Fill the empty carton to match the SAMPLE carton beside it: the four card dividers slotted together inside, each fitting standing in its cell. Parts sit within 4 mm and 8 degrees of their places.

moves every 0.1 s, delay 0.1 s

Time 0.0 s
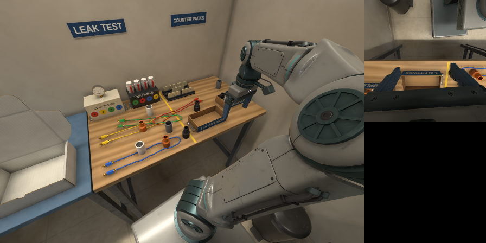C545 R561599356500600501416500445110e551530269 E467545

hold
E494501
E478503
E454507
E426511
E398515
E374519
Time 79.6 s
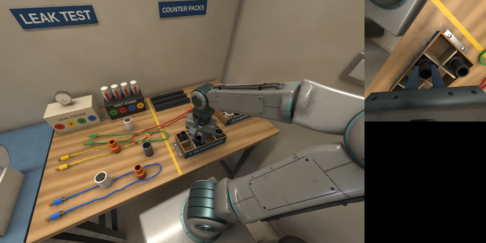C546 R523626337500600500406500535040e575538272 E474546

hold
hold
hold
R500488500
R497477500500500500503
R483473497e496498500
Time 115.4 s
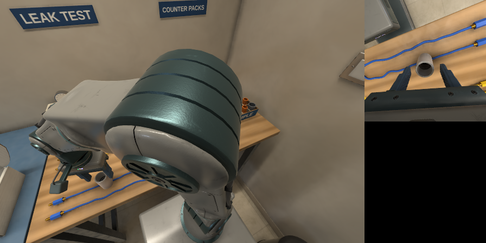C546 R432625296500600500401500483064e505526268 E474546

hold
hold
hold
R500499500500500500460
R500500500500500500460
R500500500500500500460
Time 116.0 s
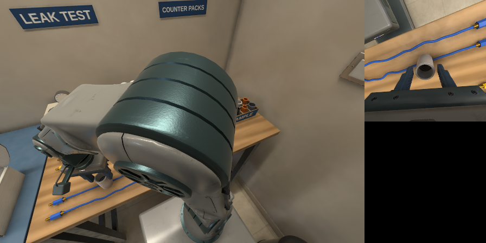C546 R432627296500600500401500483040e503526267 E474546

R500500500500500500490
R500494500500500500490
R500484500500500500490
R505471503500501500500
R512462507500502500500
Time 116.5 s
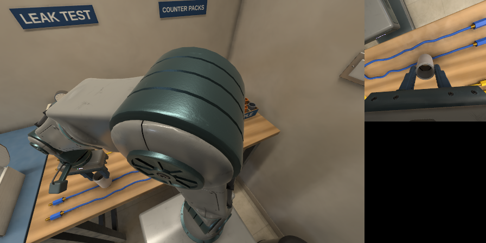C546 R432622296500600500401500484039e505525268 E474546

R523462514500503500500
R534469520500505500500
R541480524500506500500
R544488526500507499500e551509537
R545493527500507499500e548512529
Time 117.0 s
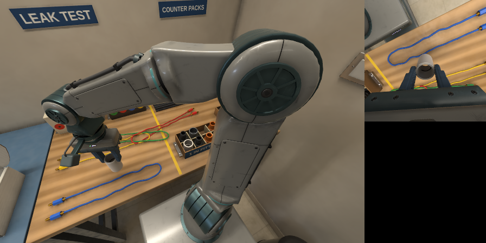C546 R448607305499600500400499492039e529525287 E474546

R546497527500507499500e547513521
R547499527500507500500e546514514
R546500527500507500500e544515509
R545500527500507499500e541516504
R545500527500507499500e539516500
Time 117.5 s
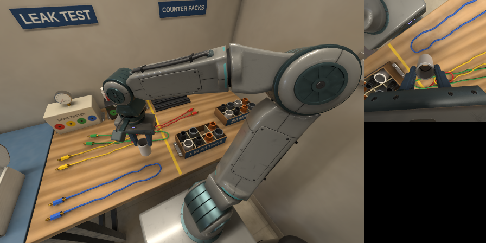C546 R472606320500600500400500505039e554532298 E474546

R546500527500507499500e537517496
R546499528500507500500e535516494
R545500527500507500500e532516492
R545500527500507499500e528515490
R546500527500507499500e525515489
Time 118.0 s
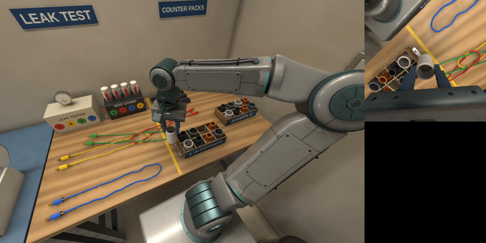C546 R497606334499600499402500518039e574541296 E474546

R546499528501507500500e523515489
R546499528501507500500e521514490
R545500527500507499500e517512492
R542502526500507499500e513510494
R536507523500506499500e512510496
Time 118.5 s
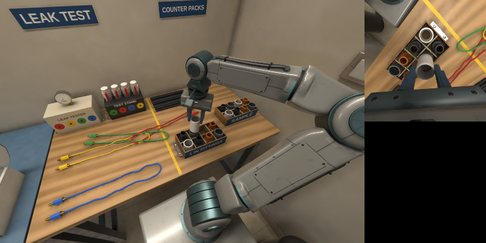C546 R521606348500600499405500530039e586549291 E474546

R525511516
R512515508500502500500
R503513502
R500506500501500500500
R499501500
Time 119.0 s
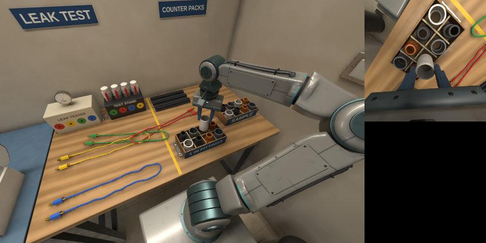C546 R530612354500600499406500535039e590553290 E474546

hold
hold
R500509500
R500519500e503504505
R500526501e504506507
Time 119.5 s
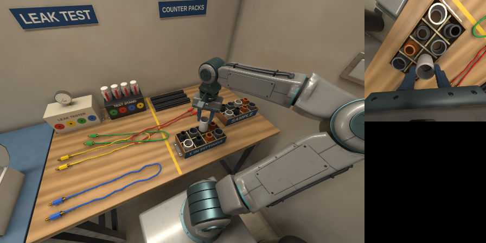C546 R530616354500600500406500535039e591553291 E474546

R499527500e503506507
R500523500e502505506
R500518500500500500500
R500510500
R500504500500500500514
